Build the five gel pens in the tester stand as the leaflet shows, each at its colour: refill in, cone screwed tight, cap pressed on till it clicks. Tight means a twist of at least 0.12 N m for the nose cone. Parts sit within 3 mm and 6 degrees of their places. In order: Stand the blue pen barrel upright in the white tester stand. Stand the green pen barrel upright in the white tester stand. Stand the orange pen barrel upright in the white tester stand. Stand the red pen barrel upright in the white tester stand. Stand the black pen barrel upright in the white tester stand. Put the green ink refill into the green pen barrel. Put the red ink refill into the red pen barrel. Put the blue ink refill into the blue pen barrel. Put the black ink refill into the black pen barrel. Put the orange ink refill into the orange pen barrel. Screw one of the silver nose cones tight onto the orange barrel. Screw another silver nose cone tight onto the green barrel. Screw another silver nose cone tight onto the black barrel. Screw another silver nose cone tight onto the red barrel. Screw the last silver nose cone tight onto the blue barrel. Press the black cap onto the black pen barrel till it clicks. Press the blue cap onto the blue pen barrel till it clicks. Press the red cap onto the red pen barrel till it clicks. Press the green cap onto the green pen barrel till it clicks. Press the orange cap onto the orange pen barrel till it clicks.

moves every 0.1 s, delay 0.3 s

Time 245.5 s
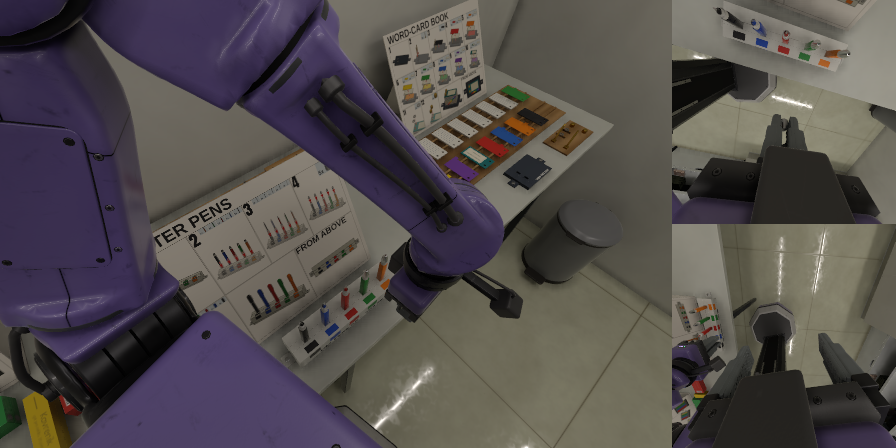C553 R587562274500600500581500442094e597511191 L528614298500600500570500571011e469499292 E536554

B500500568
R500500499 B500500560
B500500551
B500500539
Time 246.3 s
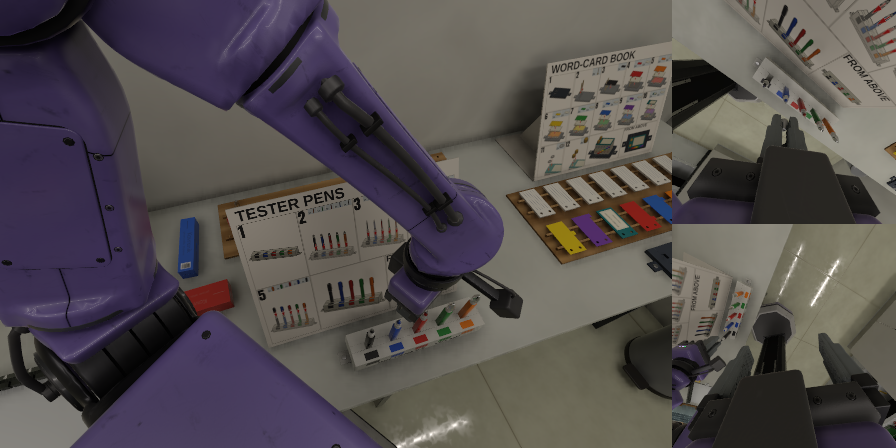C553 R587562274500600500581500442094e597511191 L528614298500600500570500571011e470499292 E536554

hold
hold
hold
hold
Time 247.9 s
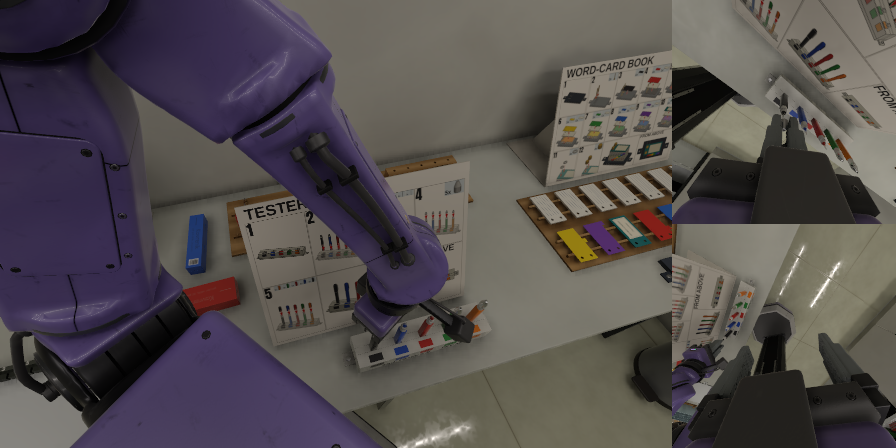C553 R587562274500600500581500442094e597511190 L518625295499600500570500571011e472500290 E536554

hold
L501502500
L500504500
L500506500500500499500
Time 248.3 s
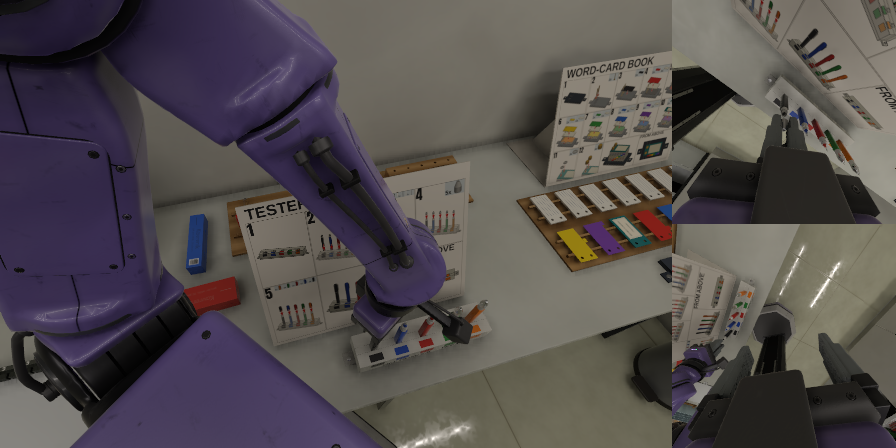C553 R587562274500600500581500442094e597511191 L518625295500600500570500571011e473500290 E536554

L500507500
L500507500
L500507500
L500507500
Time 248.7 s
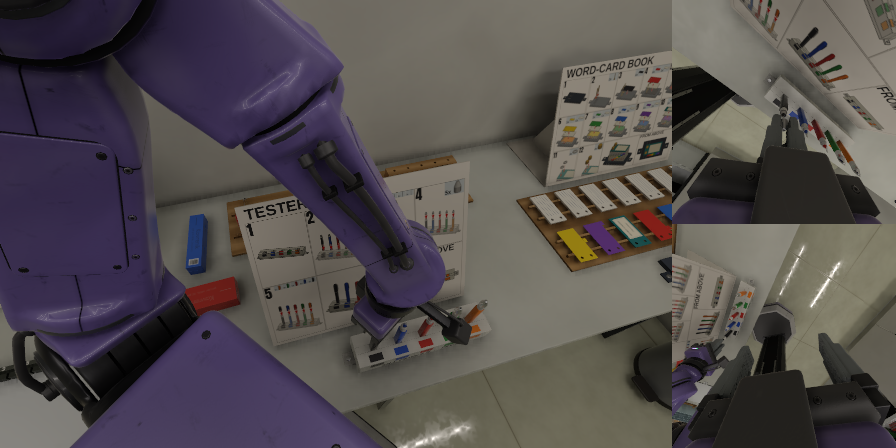C553 R587562274500600500581500442094e597511191 L518627295500600500570500571011e474500291 E536554

L500507500
L499506500
L500506500
L500507500
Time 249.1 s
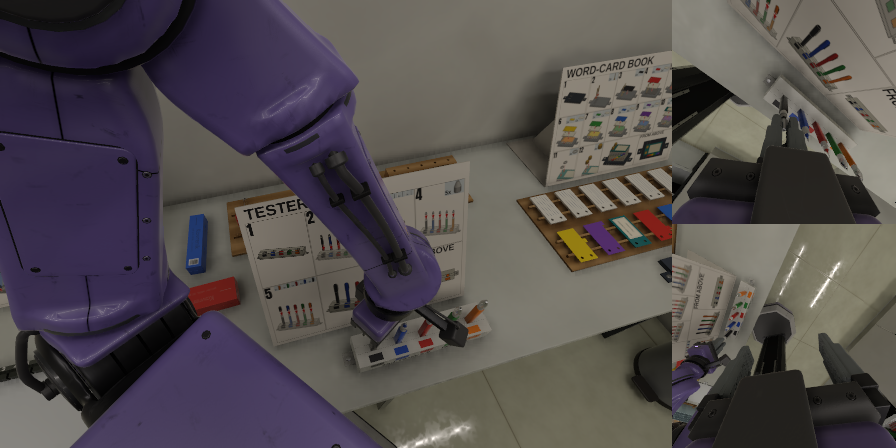C553 R587562274500600500581500442094e597511191 L518629295501600500570500571011e477501291 E536554

L500507500
hold
hold
L500500500
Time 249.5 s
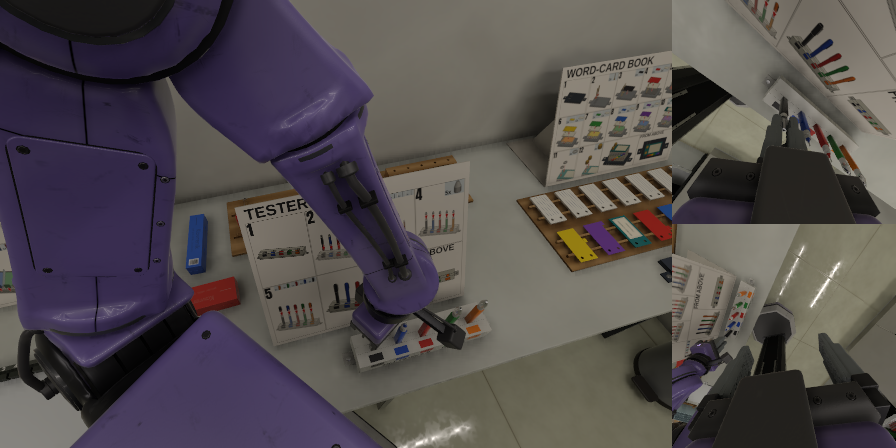C553 R587562274500600500581500442094e597511191 L518632295501600500570500571011e480502291 E536554

hold
hold
hold
hold
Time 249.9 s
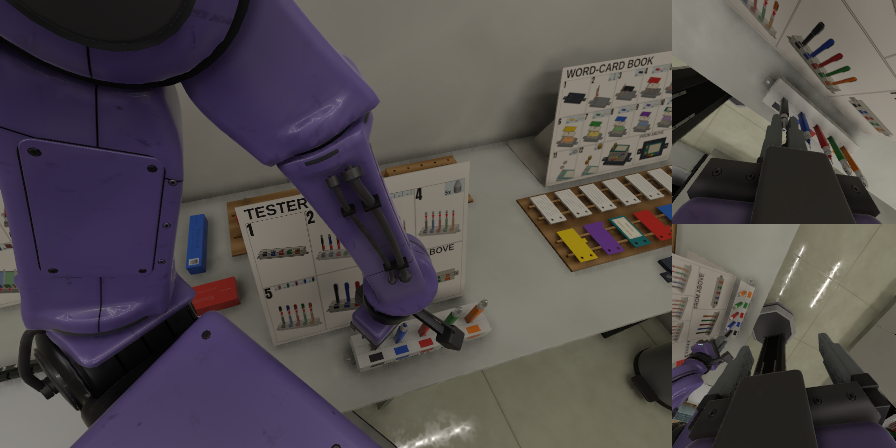C553 R587562274500600500581500442094e597511191 L518632295501600500570500571011e480503291 E536554

hold
L500501500500524500500
L499502500500547500500
L499502500500563500500e492507531
L499502501500566500500
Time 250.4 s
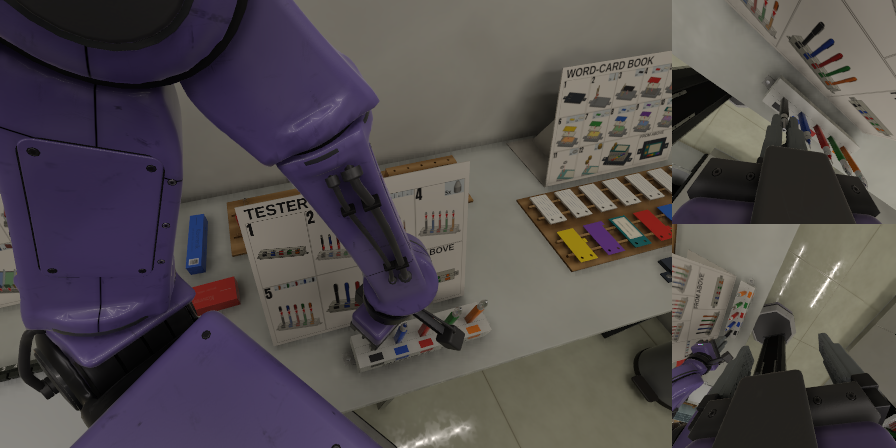C553 R587562274500600500581500442094e597511191 L518632295501600500571500570011e480503291 E536554

L500502501500567500500
L500502501500568500500
L500502500500568500500e488517538
L500502500500567500500
